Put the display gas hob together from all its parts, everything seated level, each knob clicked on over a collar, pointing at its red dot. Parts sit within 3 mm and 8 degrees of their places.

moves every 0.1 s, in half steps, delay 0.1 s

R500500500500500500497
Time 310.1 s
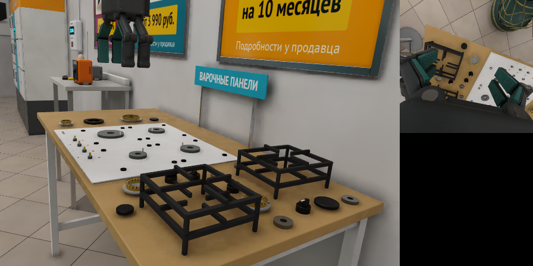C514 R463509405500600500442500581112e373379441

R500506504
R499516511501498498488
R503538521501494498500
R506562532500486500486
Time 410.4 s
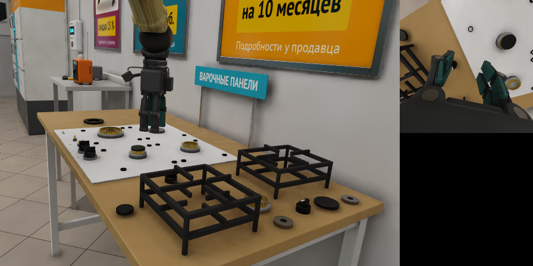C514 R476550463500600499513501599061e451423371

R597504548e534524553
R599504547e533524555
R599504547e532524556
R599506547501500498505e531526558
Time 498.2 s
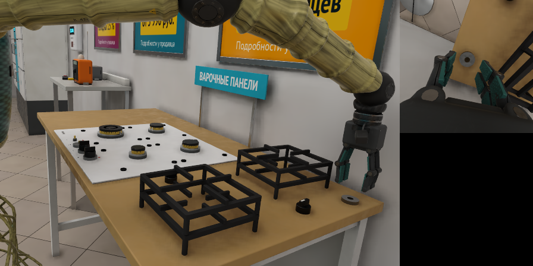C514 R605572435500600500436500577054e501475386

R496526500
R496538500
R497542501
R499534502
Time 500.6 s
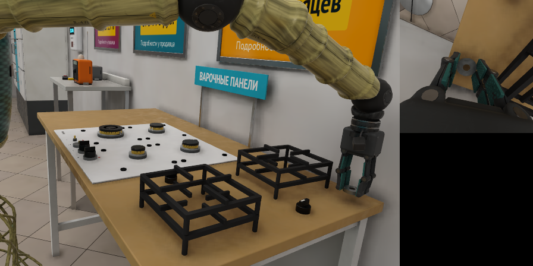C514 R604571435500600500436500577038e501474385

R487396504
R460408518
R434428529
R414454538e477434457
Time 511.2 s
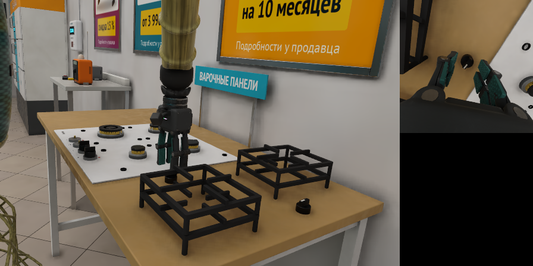C514 R487572449500600500436500577048e483430363

hold
R499510502
R498524504
R498536504
R499540502e516524517
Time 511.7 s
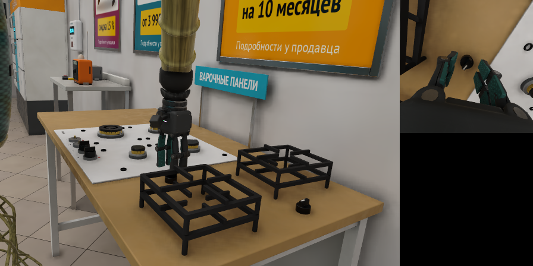C514 R486575449500600500436500577048e485432366

R499532502
R500520500
hold
hold
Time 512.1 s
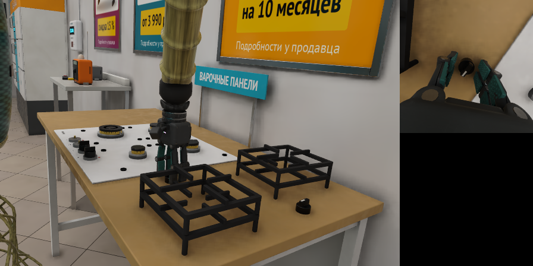C514 R486582449500600500436500577048e487435368

hold
R499500502500500500460
R499500502500500500460
R500500500500500500460
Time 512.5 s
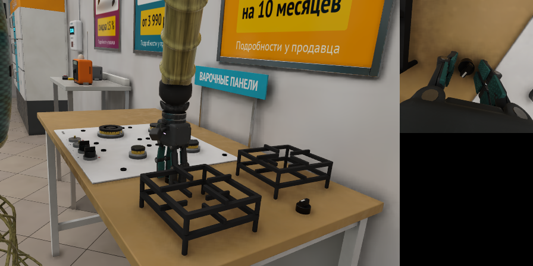C514 R486582450500600500436500577048e487435369

hold
hold
R499498502500500500460
hold
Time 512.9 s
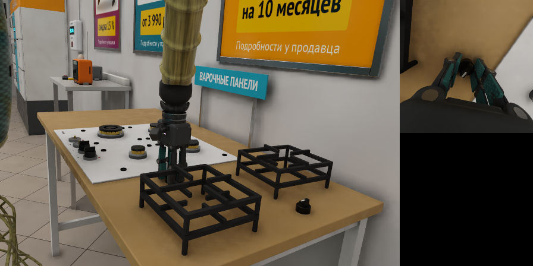C514 R486582449500600500436500577031e487435368

hold
R500500500
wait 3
R500486500
R496470503
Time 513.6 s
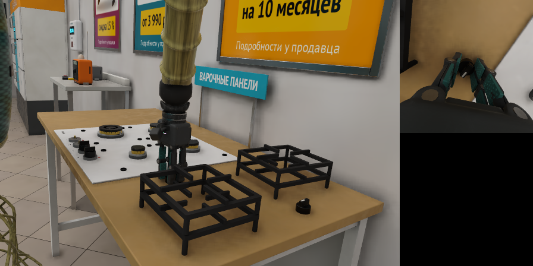C514 R486581449500600500436500577031e486434368

R483452512e483474489
R466442523e482466500
R440450544500496500500e488464532
R421468559500494500500e495470563
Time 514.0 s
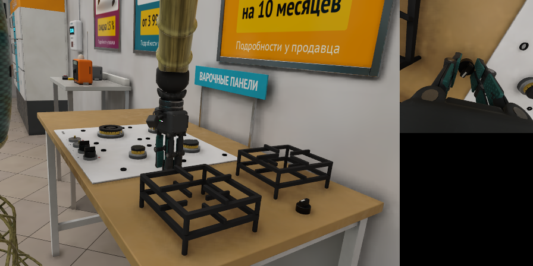C514 R479570455500600500435500576031e483427370

R413484566500494500500e500476580
R411488567499494502500e501480588
R409490566499492502500e501486592
R409492566502492501500
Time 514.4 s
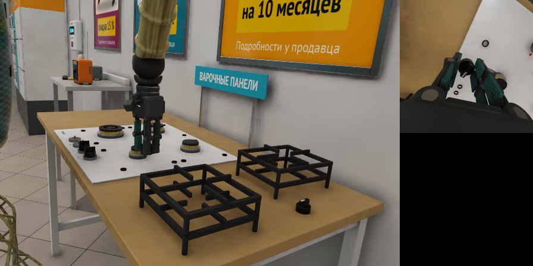C514 R462567467501600499432501573031e482422390

R409494566502492501500
R409494566501492503500e489492597
R411494567501492503500e487498597
R411494567502492501500e482498598
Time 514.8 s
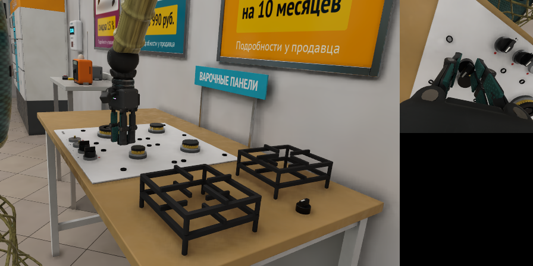C514 R440565483500600499427501568031e479419412

R411494567502492501500e477498600
R409496566501492503500e472500600
R411500567501492503500e467504602
R413506566500494500500e467510602
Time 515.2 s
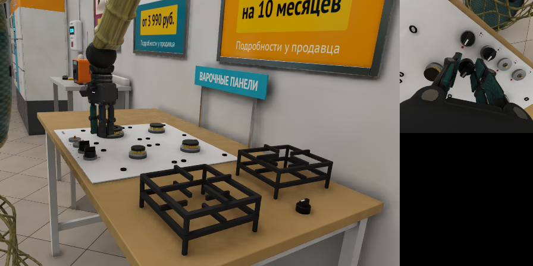C514 R422564496500600500423500564031e472418436

R419514560500496500500e468518596
R429520552502496501500e470520586
R450524538
R470526523
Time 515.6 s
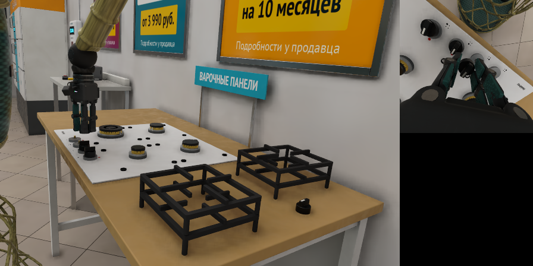C514 R406567508501600499421501561031e465422455

R485524513
R492518507
R496512503
R500508500
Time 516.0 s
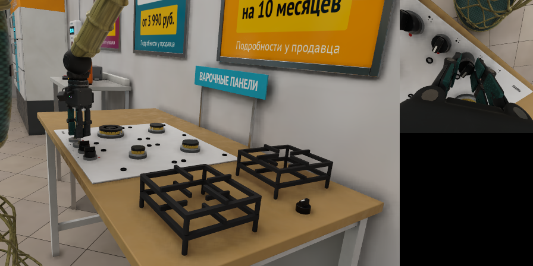C514 R402572511500600500421500561031e464425460

R500504500
hold
R500500500
hold
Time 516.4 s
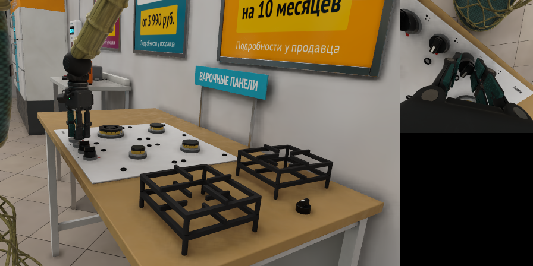C514 R402573511500600500421500561031e464425461

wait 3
R500500500500498500500
R499504497
R500508496500498500500
R500510496e505510503
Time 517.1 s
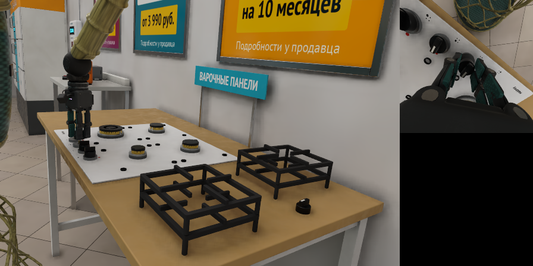C514 R402574510500600500420500561031e464425461

R499510497
R500510500
R500512500
R500514500
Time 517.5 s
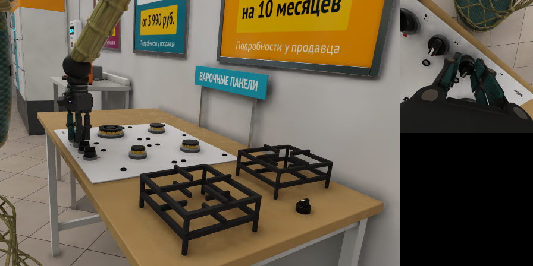C514 R402576510500600500420500560031e464427462

R500512500
R500510500
R500514500
R500518500
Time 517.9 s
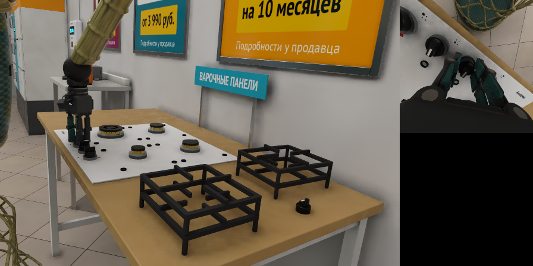C514 R402577510500600500420500560031e464428463

R501522498
R501526498
R500500500
hold
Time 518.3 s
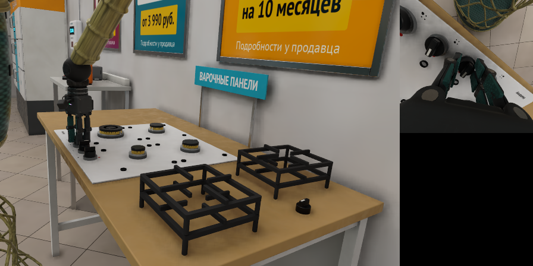C514 R402578510500600501420500560031e464428463

hold
hold
hold
hold
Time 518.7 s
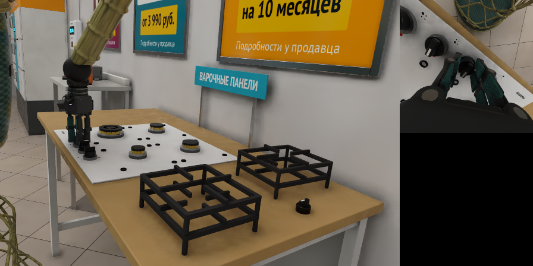C514 R402578510500600500420500560031e464428463

hold
hold
R501498498
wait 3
R501498498498502499511
hold
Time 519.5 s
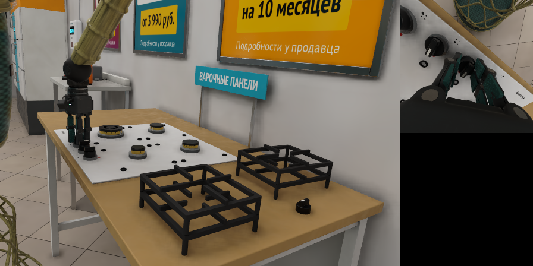C514 R402578510500600500420500560032e464427463

R498498499
hold
hold
hold
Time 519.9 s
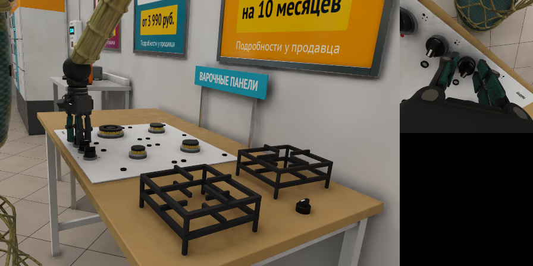C514 R402577510500600500420500560042e463427463

hold
hold
R500488500
R503474499
R515458492
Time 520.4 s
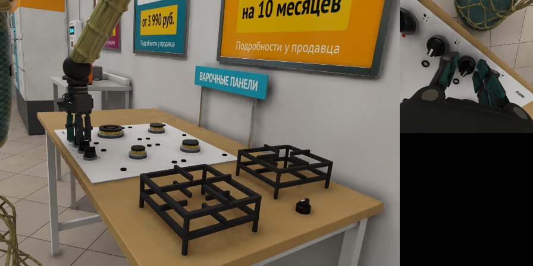C514 R402575510500600500420500560042e463425461

R534450481e524470434
R562458466e538476411
R582474452e543484401
R591482447e541488395
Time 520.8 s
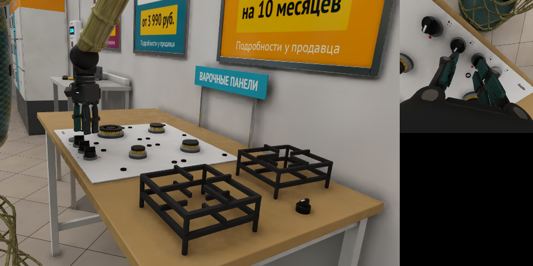C514 R415566503500600500420500560042e470420443

R590482449e538492394
R590484449e533496394
R593486448e528498395
R593486448e523500395
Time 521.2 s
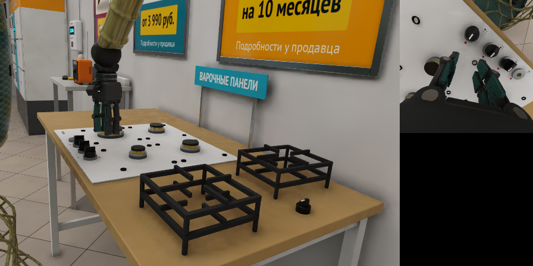C514 R435562492500600500420500560042e478419419

R591486447e518502397
R591486447e513504399
R593484448498500499503e507506401
R592484450498500499503e505510404
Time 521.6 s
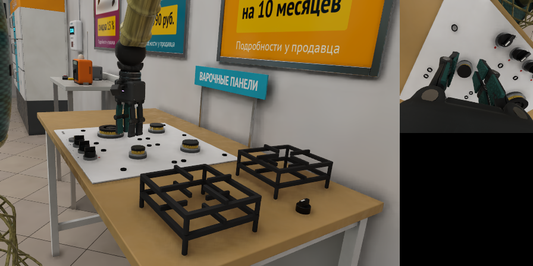C514 R458559478499600500420500560044e482420395

R592486450498500499503e503512410
R595486449e499512412
R593486448e496514415
R590486449e495516421
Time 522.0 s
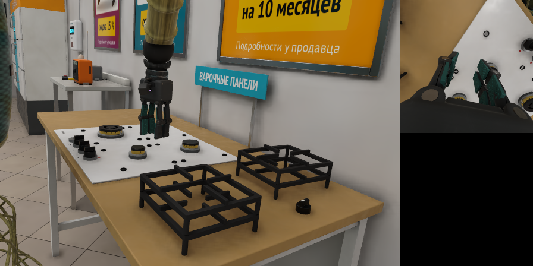C514 R479556467499600500420500560045e482424374

R592484450e494516428
R593484448e493516434
R592486450e492518440
R592486450e492518445
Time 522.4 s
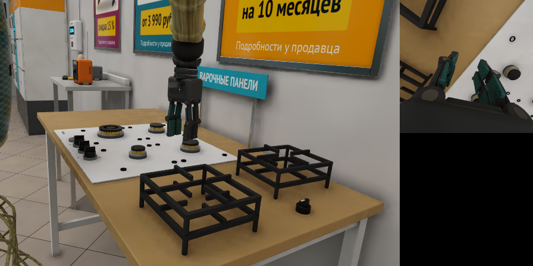C514 R497553457499600500420500560045e480428359

R592486450e492518449
R592484450e493518456
R590484449e495518462
R590486449e496518467
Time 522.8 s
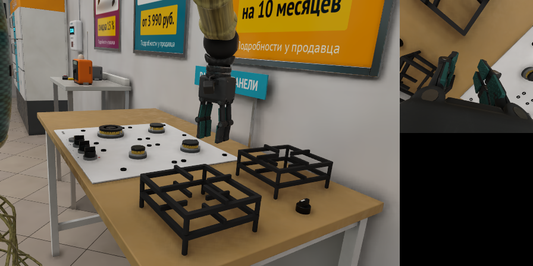C514 R518550445499600500420500560045e479433348

R592488450e498520472
R592486450e499520479
R592486450e500518482
R590492449e505520489
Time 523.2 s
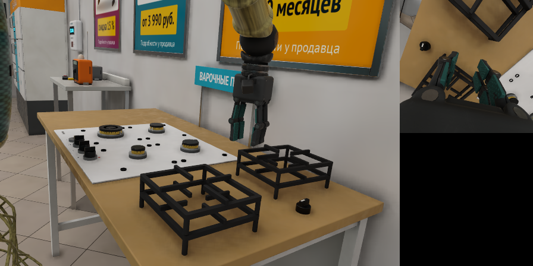C514 R541547432499600500420500560045e479438343

R590502449e509522496
R589516451e514528503
R586532454e519534507
R573556461
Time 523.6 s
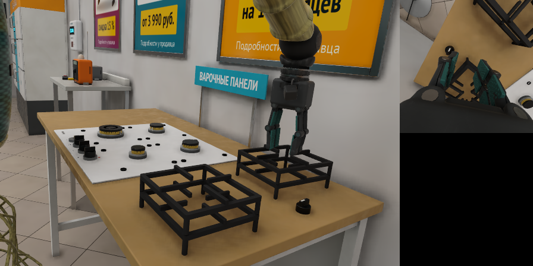C514 R558550422499600499420499560045e482444343

R558572469
R538578481
R520572492e518538513
R505552498
